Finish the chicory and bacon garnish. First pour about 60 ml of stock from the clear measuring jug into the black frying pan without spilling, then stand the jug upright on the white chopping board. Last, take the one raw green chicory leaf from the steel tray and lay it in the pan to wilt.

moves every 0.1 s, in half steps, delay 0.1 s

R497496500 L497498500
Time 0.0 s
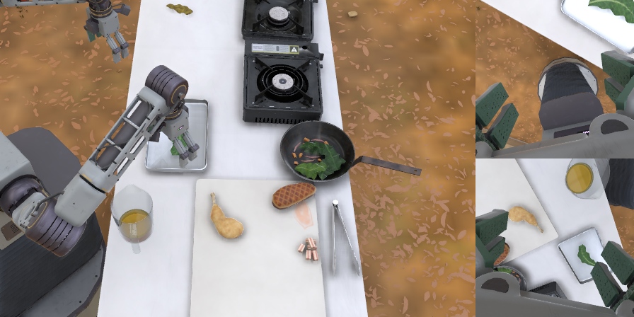C555 R472807473499600499429500570112e411796408 L415825578500600499571499429112e316788579

L497496500
R497490500e503494503 L497490500e506496500
R496484499e503486503 L496484499e504488501
R496476499e501478501 L496478499e504480501
R497470500e503472503 L497472500e504476501
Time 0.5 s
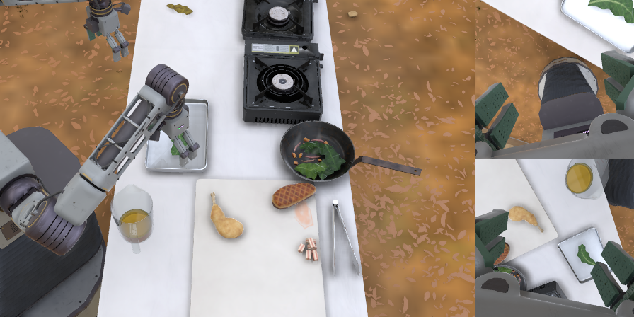C555 R472806473499600499429500570112e411795408 L415824578500600499571500429112e316787579

R497464500e503468503 L497464500e506470500
R496460502e503462503 L497460500e506464500
R497454500e503458503 L497454500e506460500
R497446500e503454506 L497448500e506458500
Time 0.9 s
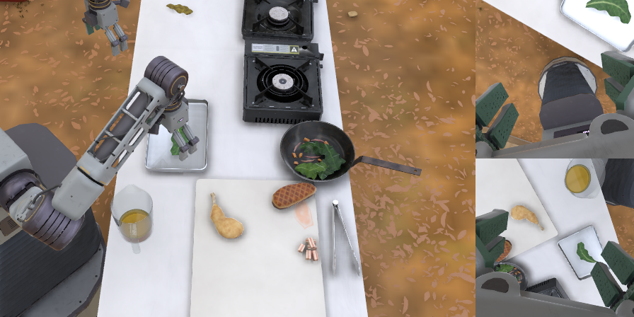C555 R472799473499600499429500570112e411788408 L415817578500600499571500429112e316780579

R496444499e502452507 L496446499e507458498
R494448500e503454506 L496448499e506460500
R497452500e504456504 L497450500e506460500
R497456500e503458503 L496456502e506460500
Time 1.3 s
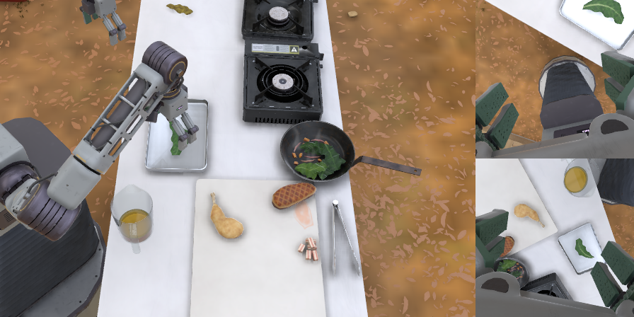C555 R472787473499600499429500570112e411778409 L415806578500600499571500429112e316770578

R497456500e503458503 L497458500e506460500
R496456499e503458503 L497456500e504460501
R496454499e503456503 L497454500e506460500
R497454500e502456504 L494454500e506460500
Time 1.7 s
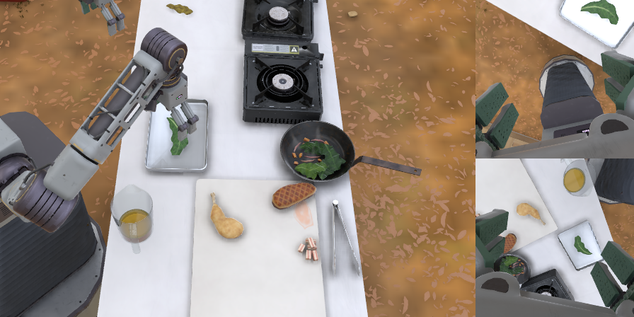C555 R472778473499600499429500570112e411769409 L416797578500600499571500429112e316761578

R497454500e503458503 L496456499e504460501
R497454500e503458503 L497454500e506460500
R496456499e503458503 L497456500e506460500
R494458500e503458503 L496458499e504460501
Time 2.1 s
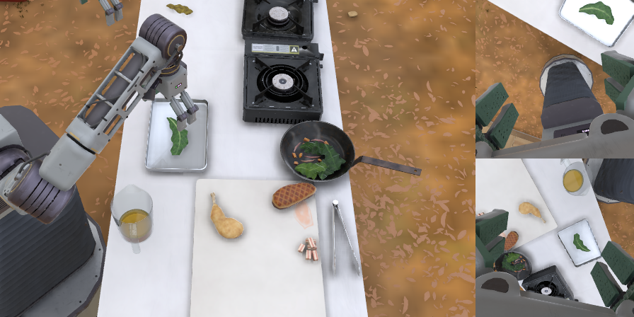C555 R472769473499600499429500570112e411759409 L415787578500600499571499429112e316752578

R496454502e503458503 L496456499e504460501
R497454500e504456504 L496454502e506460500
R496456499e503458503 L496456502e506460500
R496454499e503458503 L497454500e506462500
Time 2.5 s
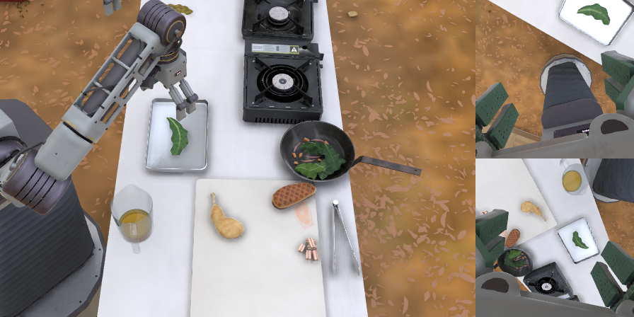C555 R472760473499600499429500570112e411750409 L415778578500600499571499429112e316742578

R497454500e504458504 L496456499e506462500
R497458500e503460503 L496458499e506462500
R496460502e503460503 L497458500e506462500
R494456500e503458503 L497456500e506462500
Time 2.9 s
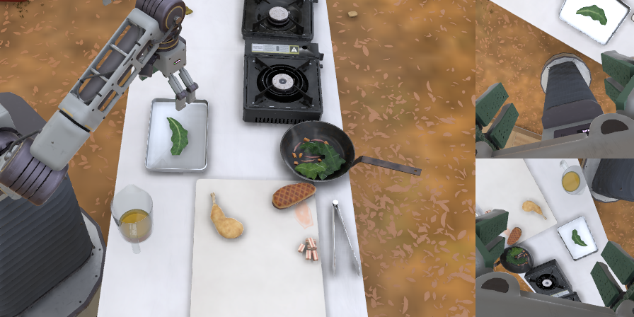C555 R472751473499600499429500570112e411741409 L415769578500600499571500429112e316733578

R496454499e503458503 L494456500e506462500
R496456499e503460503 L494458500e504462501
R496456499e504460504 L496458499e507462501
R496454502e504458504 L497456500e507462501
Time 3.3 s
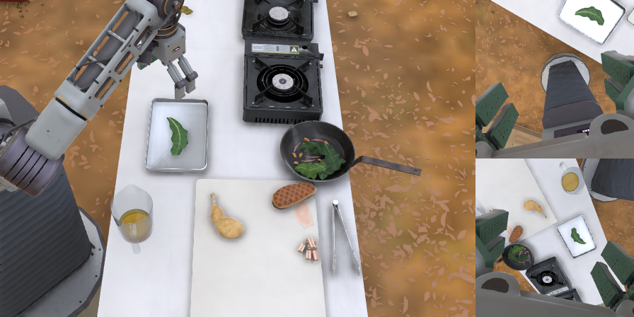C555 R472742473499600499429500570112e411732409 L415760578500600499571500429112e316725578

R496454502e503456506 L497454500e507460498
R497456500e502456504 L497454500e506460500
R496456499e503458503 L496456499e506460500
R496454499e503458503 L494456500e506460500
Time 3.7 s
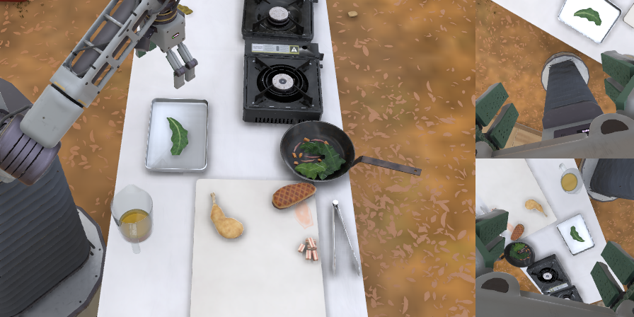C555 R472733473499600499429500570112e411723409 L416751578500600499571500429112e316715578

R494456500e503458503 L494458500e504462501
R494456500e503458503 L496456499e507462501
R497454500e504458504 L497454500e508462500
R497454500e504458504 L497454500e508460500
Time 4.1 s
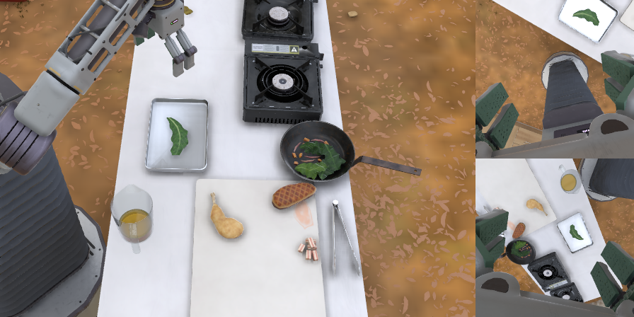C555 R472724473499600499429500570112e411714409 L415742578500600499571499429112e316706578

R496454499e503456503 L494456500e506460500
R494456500e503458503 L494456500e504460501
R494458500e503458503 L494458500e506462500
R494462500e504460501 L496462499e507462501
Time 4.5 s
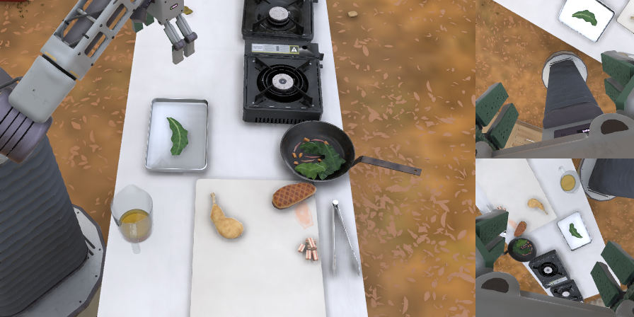C555 R472715473499600499429500570112e411705409 L415733578500600499571500429112e316697578

R497468500e504464498 L497470500e506462503
R497474500e506472500 L497476500e506472503
R496482499e503482503 L497482500e506486500
R494488500e502492504 Le506496500
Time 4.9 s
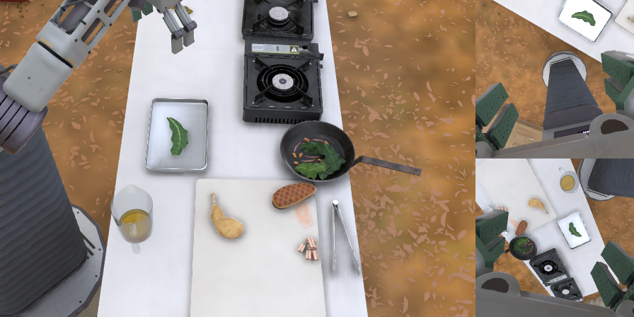C555 R472708473499600499429500570112e411697408 L415726578500600499571500429112e316689579

L494492500
L494494500
R496496499
hold
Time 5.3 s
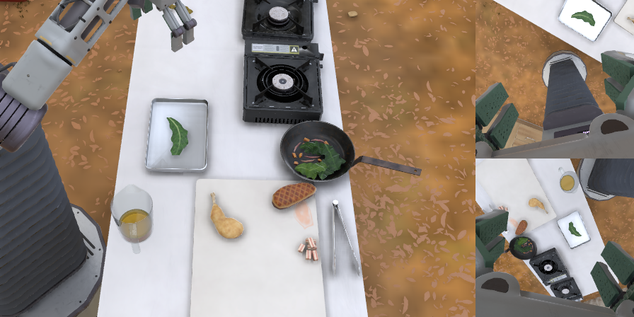C555 R472707473499600499429500570112e411696408 L415726578500600499571500429112e315688579

hold
R501506493499496499460
R509520481496492496460
R520542467494486495460
R529560453491480492460
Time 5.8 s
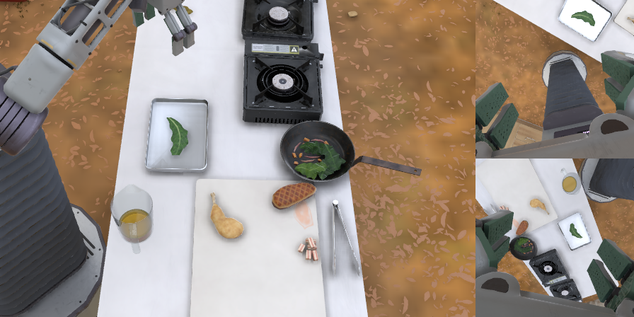C555 R473710472500600498427502568096e411698406 L415725578500600499571499429112e316688579

R536572443490476491460e503536462
R537576442488474489471e490528464
R534578442487474488500e482522467
R533578443487474488500e480520468
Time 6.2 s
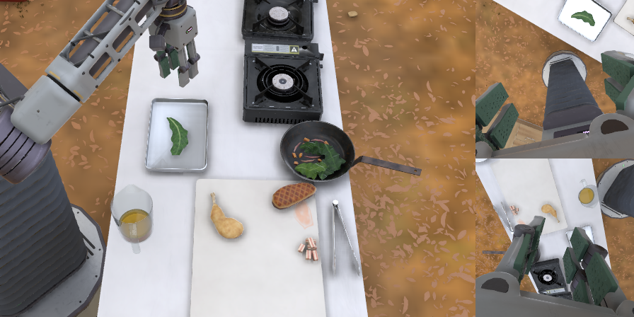C555 R481725460508599492417511554029e412706397 L416725578500600499571500429112e316688579

R533578443487474488500e487530467
R533582443487474488500e493540464
R533584443487474488500e491542465
R531586445487474488500e486538468
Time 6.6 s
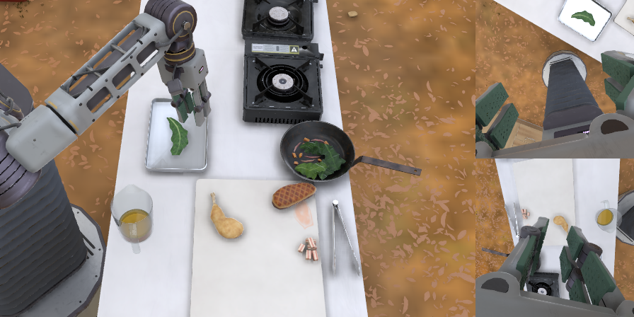C555 R489744448518597485409522535028e408713389 L415725578500600499571499429112e315688579

R527586446487474488500e477530471
R523586448487472488500e472524474
R520582451485474487500
R516580453488476486500e474524479
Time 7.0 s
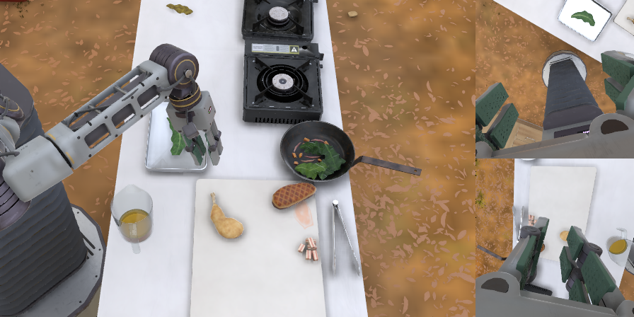C555 R496764436529594481406532514028e402721381 L416725578500600499571500429112e316688579

R513584453488474486500e474526479
R511590453487472485500
R506594454485472484500
R501596455485472484500
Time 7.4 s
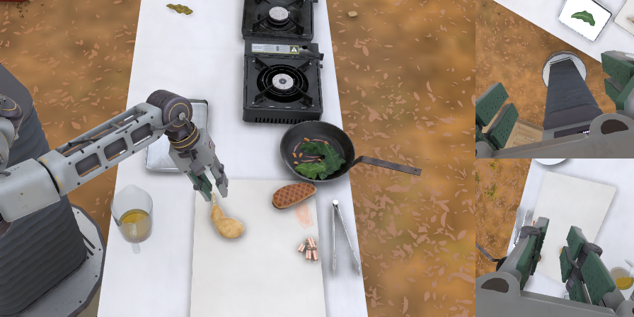C555 R500783426542588480409541492028e395725377 L415725578500600499571499429112e316688579

R494594456484472485500
R485594457482472484500
R480588463485474484500
R475580469487476485500e486510495
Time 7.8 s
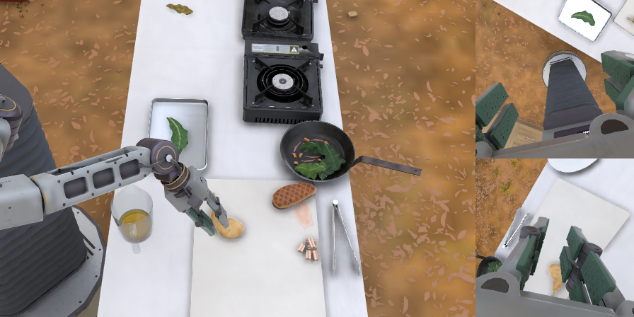C555 R500805417556580480419549467028e388724376 L415725578500600499571499429112e316688579

R470574473485478487500e490510493
R466570477485480489500e494510495
R464564480485480489500
R461560483487480488500
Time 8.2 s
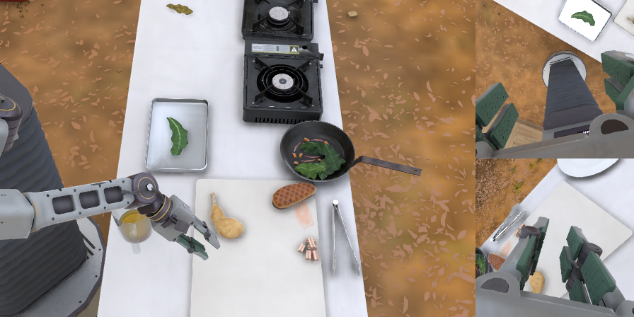C555 R494822411567572483431551449028e384726374 L415725578500600499571499429112e316688579

R457558488487480488500
R451556491485480489500
R449554494483480489500
R446552497483480489500e462552482
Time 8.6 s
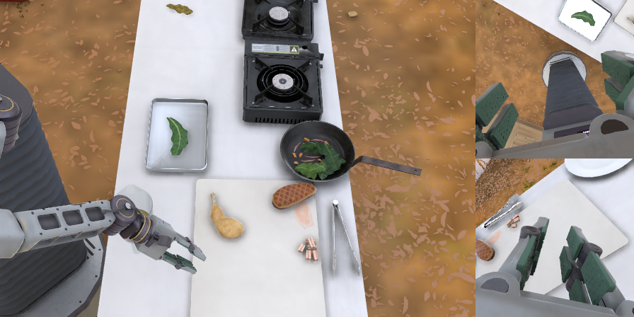C555 R485836408575565487444551434028e379734371 L415725578500600499571499429112e316688579

R442550498484480488500e457552485
R435548503483480489500e456546489
R429546506483478489500
R427542512483478489500
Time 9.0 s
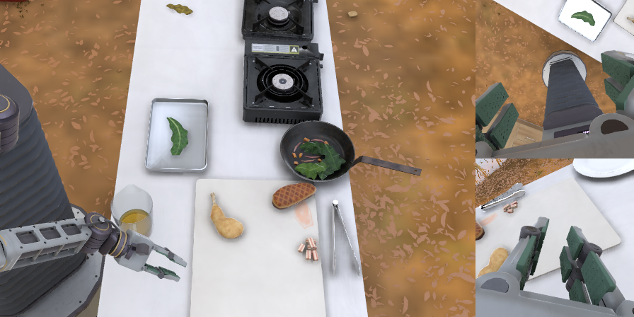C555 R473848408582557491459546421028e369745368 L415725578500600499571500429112e316688579

R424538515481478491500e483516501
R427534517481480491500e524494498
R448524515487484494500e532492497
R469510510493490496500e528494499
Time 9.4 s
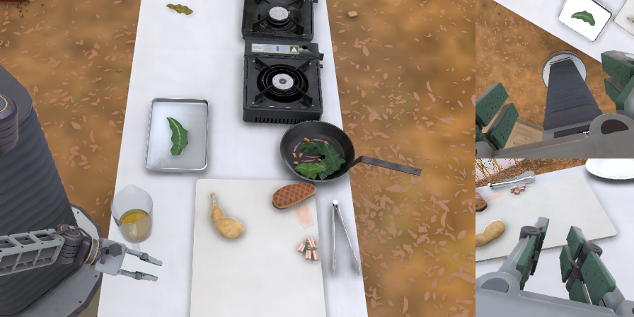C555 R457857411587550497476536410028e365750367 L415725578500600499571499429112e316688579

R479504505494494497500e552480499
R480502507494494497500e596470504
R478504509494494497500e622472512
R478504509496496499500e603486515
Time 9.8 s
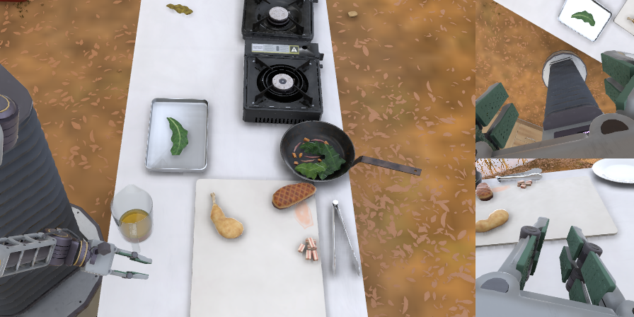C555 R452859413588547500483532407028e377746368 L415725578500600500571500429112e316688579

R478506509497496497500e576498512
R478504507496496496500e569506514
R476504505494494497500e570506518
R473504508493494496500e577512522
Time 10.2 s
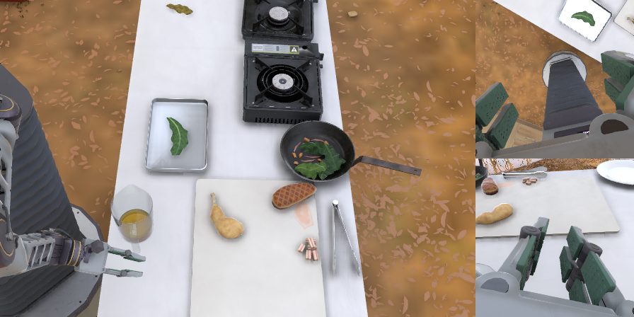C555 R447861415589546502487530405028e396744371 L416725578500600499571500429112e316688579

R465508517491492495500e595528530
R456510522488488495500e602542539
R453508522488488495500e598548544
R452510523488488495500e586562546
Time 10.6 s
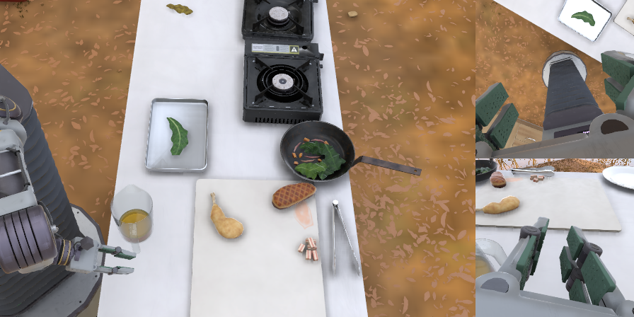C555 R440863418590544505494524403028e415749377 L415725578500600500571499429112e316688579

R446508526487488494500e577570546
R440506530485486492500e566582549
R442506531487486494500
R454504526491488495500
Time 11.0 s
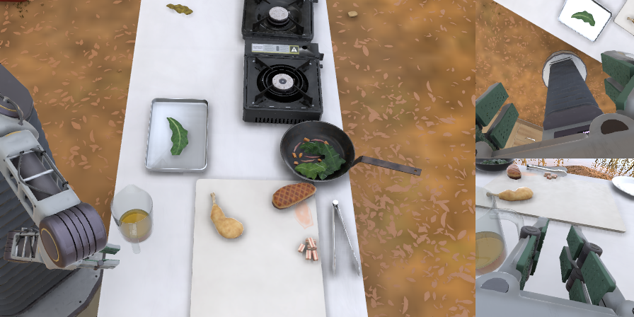C555 R429865423591541510505514401028e432764387 L416725578500600500571500429112e316688579

R470502518493492496500
R478500512494496497500
R481498509496496499500e500522508
R481498509496494499500e499516504
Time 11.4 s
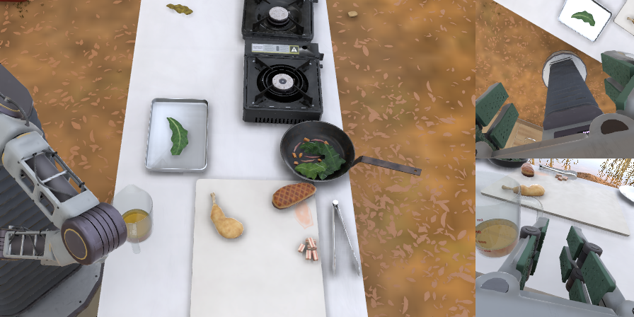C555 R422866428591539514512508401028e438776394 L415725578500600499571500429112e316688579

R481498512497494497500e499522507
R481500512497496497500e500522506
R481500512496496499500e494518500
R481498512494496497500e491514495
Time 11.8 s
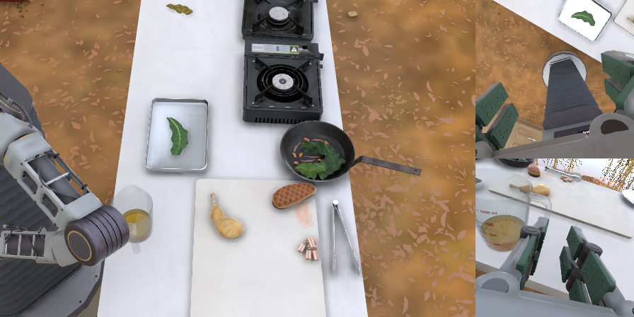C555 R418866430591538516516505401028e438780395 L415725578500600499571500429112e316688579

R479498511494494497500e488512492
R478500512496494499500e487512491
R478500512497494497500e487514491
R483498509e490510493
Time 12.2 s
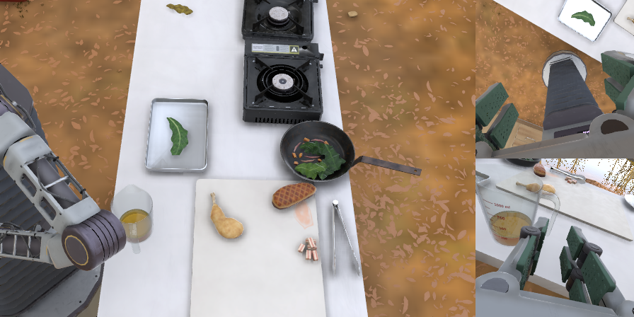C555 R414867433591538518519501402028e436784394 L415725578500600499571500429112e316688579

Re494500495
R496496502
hold
hold
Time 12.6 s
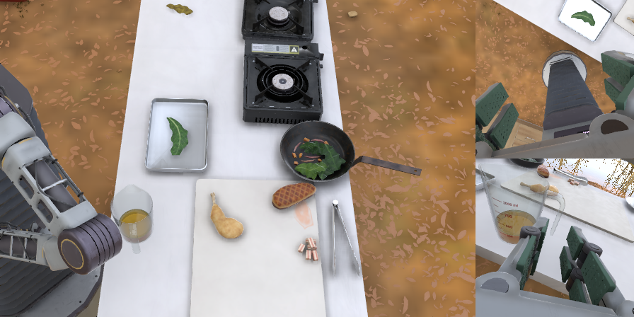C555 R412867434591537519521500402028e434785393 L415725578500600499571500429112e316688579

hold
hold
R497496500
R494494500
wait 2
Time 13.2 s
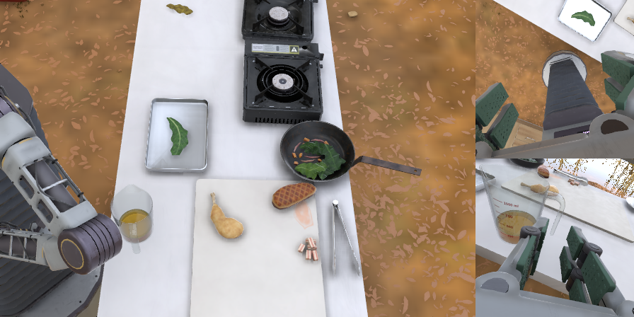C555 R412866434591537520521501402028e434785393 L415725578500600499571500429112e316688579

hold
R507502501
R519510503499502501500
R536518505
R553526508500504500500
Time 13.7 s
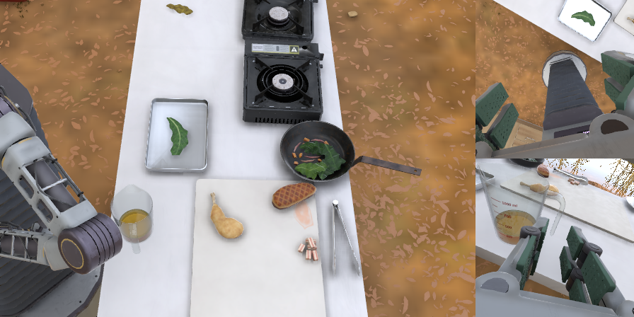C555 R414868434591538519520500402028e434785393 L415725578500600499571500429112e316688579

R567534510500506500500
R576538512
R576534512500502500500
R573528512500502500500
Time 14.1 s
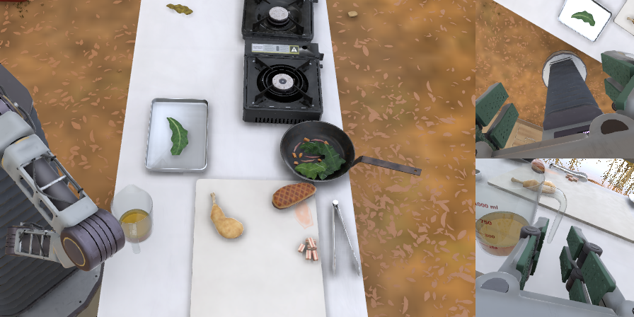C555 R428875437591537516517500402028e436782394 L416725578500600499571500429112e316688579

R558522510
R541514508
R527508506
R520506505
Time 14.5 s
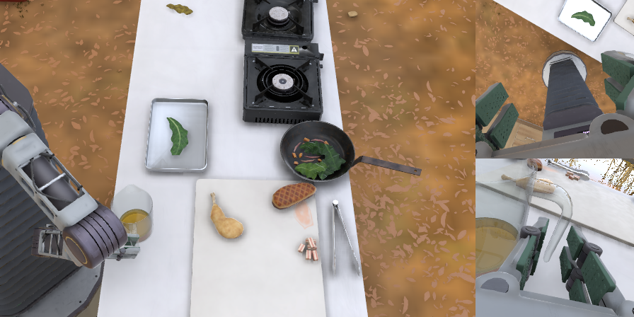C555 R442881439591537515517500401028e437779394 L416725578500600499571500429112e316688579

R510502501
hold
hold
hold
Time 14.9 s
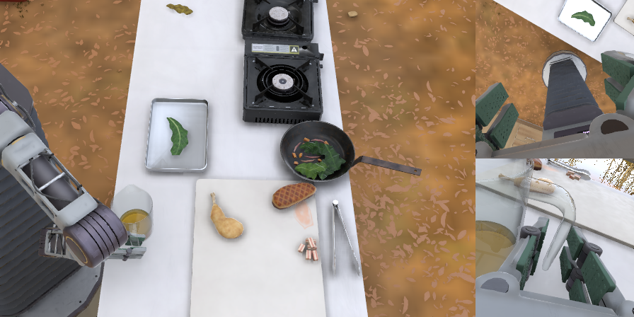C555 R445882439591538515517500401028e438779394 L415725578500600499571500429112e316688579

R497496500500500500472
hold
hold
hold
hold
